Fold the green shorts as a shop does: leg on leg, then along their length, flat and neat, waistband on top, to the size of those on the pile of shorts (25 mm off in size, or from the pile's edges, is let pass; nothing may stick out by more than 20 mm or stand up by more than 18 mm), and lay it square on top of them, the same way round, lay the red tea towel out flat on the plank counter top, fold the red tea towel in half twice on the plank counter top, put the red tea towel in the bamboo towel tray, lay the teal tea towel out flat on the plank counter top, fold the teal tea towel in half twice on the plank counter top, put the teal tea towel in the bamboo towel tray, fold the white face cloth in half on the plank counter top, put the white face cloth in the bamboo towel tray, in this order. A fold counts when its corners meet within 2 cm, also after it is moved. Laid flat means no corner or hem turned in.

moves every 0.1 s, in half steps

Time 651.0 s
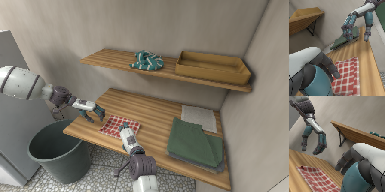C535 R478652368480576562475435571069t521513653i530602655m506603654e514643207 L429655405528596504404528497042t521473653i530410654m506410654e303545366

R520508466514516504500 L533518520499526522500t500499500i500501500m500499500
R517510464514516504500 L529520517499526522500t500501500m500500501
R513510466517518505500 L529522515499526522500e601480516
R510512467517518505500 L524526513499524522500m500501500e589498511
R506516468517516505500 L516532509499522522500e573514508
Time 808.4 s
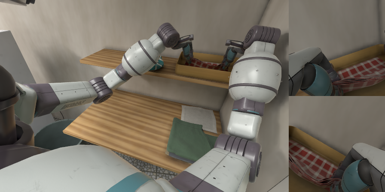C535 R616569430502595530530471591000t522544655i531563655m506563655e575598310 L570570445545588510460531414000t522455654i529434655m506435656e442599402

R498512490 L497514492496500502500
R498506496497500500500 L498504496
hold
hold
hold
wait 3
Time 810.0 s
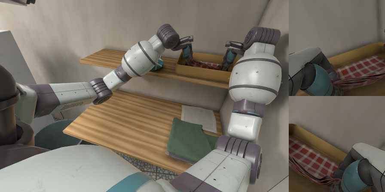C535 R615571428501596528530472591000t522544655i531563655m506563655e575599309 L570572444545589509459529413000t522455654i529434655m506435656e441600402

R498506493 L497506495
R497506492 L498508493
R498508490 L497508492
R497508492 L497508492
R498508493 L497508495
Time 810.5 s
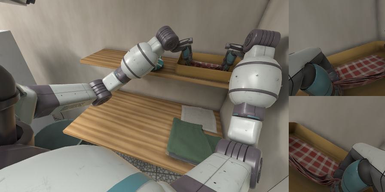C535 R614572426501596529530472591000t522544655i531563655m506563655e575601307 L569573442545589509459529413000t522455654i529434655m506435656e441602401

R498506496 L498506496
hold
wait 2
Rt502528490i498484493m500492496 Lt502474490i500516493m501509495
R500500500499500502500t501520493i499491496m500496497 L500498500t501483495i501509496m501505497
R502500501t500508497i499502499m500503499 L502498501497500500500t500495498i501499499m500497499
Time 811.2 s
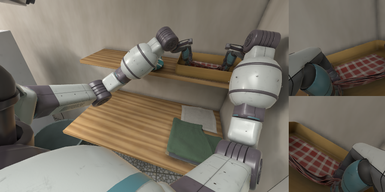C535 R614573425501596528530473591000t522544655i530563655m506563655e575602307 L569574441545589509459529413000t522455654i529434655m506434656e440602401

R500498503497500500500t500507498i500502500m500502500 L502496501t500496499m500499499
R500498503t499503499i499503499m500504500 Lt499500499i500496499m500496498
R499496502497500500500t499503499 L500498500499500502500t499499499i500499499m500499498
R500496500t500500498i500504498m500506499 L500498500496500502500t499503499i500496499m500495499
R500496500499500502500t500501499i500501499m500503500 L502496501t500502499i500498500m500498500
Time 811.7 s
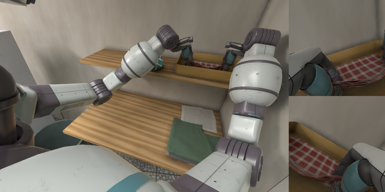C535 R614572426501596526530475592004t521547653i530571654m506571654e575600308 L569573441544589506459526413006t521455653i530429654m506428654e441601401

R500498500496500502500t500497499i500504499m500505500 L502498501t500506500i500495501m500495501
R500498500t500496500i500503500m500502500 L503498500499500502500t500503501i500497501m500498501
Rt500493500i500505500m500505500 Lt500506501i500495501m500495501
R500498500499500502500t500491501i500507501m500507500 L500498500497500500500t500507500i500493500m500493500
Rt500490501i500509501m500510500 Lt500509500i500491500m500491500
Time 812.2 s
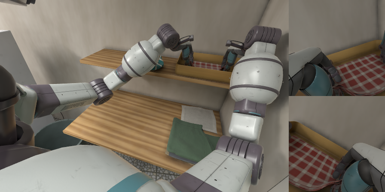C535 R614572426499597524530477592020t521538653i530578654m506579654e575598309 L569573442544590505459525412023t521464653i530421655m506420654e442600401

Rt500492500i500508500 L500498500
Ri500504500
hold
hold
R500498497497500500500t500498500i500501500m500501500 L498498496499500502500
R498496493494500500500i500502500m500502500 L498496493495500503500
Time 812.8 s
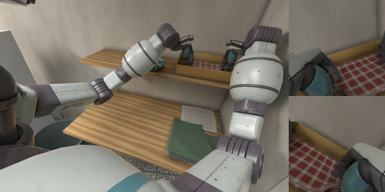C535 R614571426499597524530477593032t521532653i530584655m506584654e576598309 L569572441544590505459525412032t521468653i530415655m506416655e442600401

R497490492493500502500t500497500i500503500m500503500 L498490490492500503500t501502500i500498500m500497500
R497486492492500503500i500502500m500502500 L498486490492500503500e508484507
R497478492492500503500 L497478492493500502500t500502500m500498500e506480508
R498474493 L497474495494500500500
R497468495496500502500 L497468495496500502500
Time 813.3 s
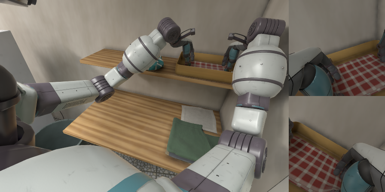C535 R613567423497598518531484594037t521529653i530587655m506587654e577593311 L568568439542591499459518411037t521470653i530414655m506413655e445596402

R498468493 L497468495496500502500
R498468493 L498468493e500466516
R500468494 L500470494e487458524
R498470496 L498468496e490462521
R498470496 L498470496
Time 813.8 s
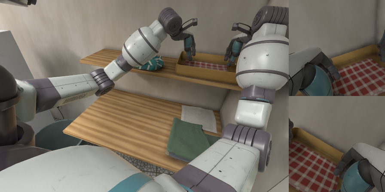C535 R613559421497599516531485594038t521529653i530587655m506587654e578587312 L568560437541591497459516410037t521471653i530414655m506413655e444588406

R498472496 L498474496
R498474496 L498474496
R500482497 L498480496
R498488499 L498486499
R500492500 L500494500
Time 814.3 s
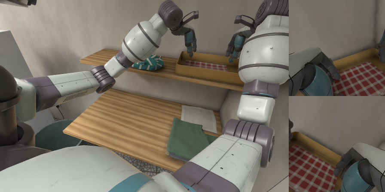C535 R613553421497599516531485594038t521529653i530587655m506587654e579584314 L567554436541591497458516410037t521471653i530414655m506413655e446584407

hold
hold
hold
B497501502
B489505507
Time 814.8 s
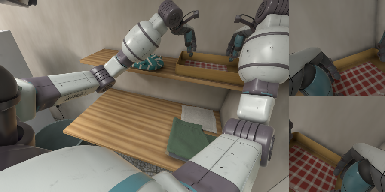C535 R612553421496599516531486594038t521529653i530587655m506587654e578583314 L567554436541591497459516410037t521471653i530414655m506413655e445584407

B478511514
R490494496499500499500 B466517522
B455522528
B447525533
B442527536
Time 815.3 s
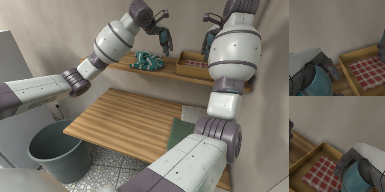C535 R576553424495599515522486597038t521529653i530587655m506587654e556583315 L529554436541591501467516407037t521471653i530414655m506413655e416584396

B440528538
B441528537
B445526535
B451523532
B459519526
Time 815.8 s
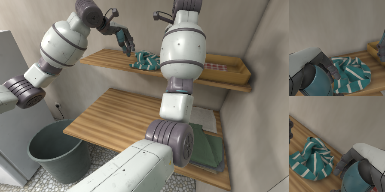C535 R527552423494599515509486599038t521529653i530587655m506587654e521583312 L479553428541591506479516404037t521471653i530414655m506413655e371584375

B470514519
B482509512
hold
hold
hold
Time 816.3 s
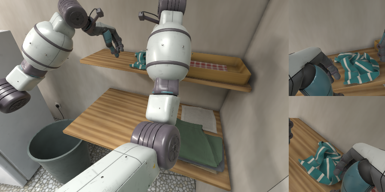C535 R516553422493599514506486599038t521529653i530587655m506587654e511583310 L469554426541591508482516403037t521471653i530414655m506413655e359584367

hold
hold
hold
hold
hold
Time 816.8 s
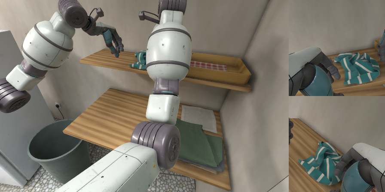C535 R517553422493599514506486599038t521529653i530587655m506587654e511583310 L469553426540591508482516403037t521471653i530414655m506413655e359584367

hold
hold
hold
E512508
E534522
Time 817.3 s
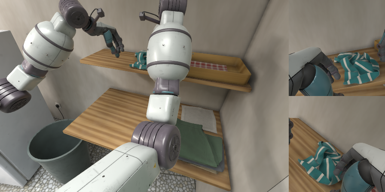C535 R517553422493599514506486599038t521529653i530587655m506587654e511583310 L469554426540591507482516403037t521471653i530414655m506413655e359584367

E556537
E561541
E546531
hold
hold
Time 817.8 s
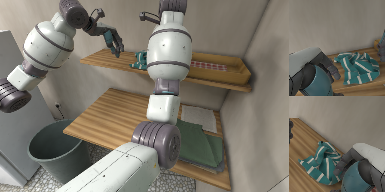C535 R517553422493599514506486599038t521529653i530587655m506587654e511583310 L469554426540591507482516403037t521471653i530414655m506413655e359584367

hold
hold
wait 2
B501500500
B509500500
B523500500
